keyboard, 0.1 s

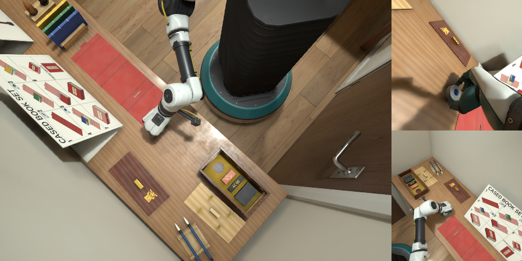R -142 1062 182, -13 99 11, -65 0 -76, 23, tips 15 20 124, 15 73 126, 7 43 74, -10 40 66, -22 39 59. Base. Camera 1084, 0 99 16, 100 0 0

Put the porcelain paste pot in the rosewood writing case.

> x16 thumb 0 2 -1 index 0 -1 -2 middle 0 0 -1
